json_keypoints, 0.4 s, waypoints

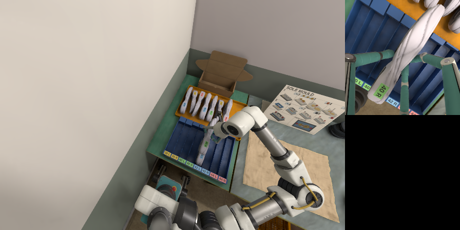R 516 -104 198, 12 15 -98, 5 -99 -14, 21, tips 0 -25 199, 7 10 196, -7 10 196. Base. Camera 227 18 903, 40 19 -90, 41 -91 -1
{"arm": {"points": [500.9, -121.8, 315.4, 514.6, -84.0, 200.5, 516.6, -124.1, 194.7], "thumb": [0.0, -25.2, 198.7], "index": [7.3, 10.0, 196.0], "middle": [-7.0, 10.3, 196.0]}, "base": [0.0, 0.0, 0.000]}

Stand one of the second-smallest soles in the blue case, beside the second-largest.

{"arm": {"points": [449.7, -84.4, 301.9, 463.5, -53.8, 186.0, 464.9, -79.1, 182.3], "thumb": [0.0, -4.2, 192.8], "index": [-0.7, -7.0, 190.0], "middle": [0.5, -5.5, 190.5]}, "base": [0.0, -0.1, 0.000]}
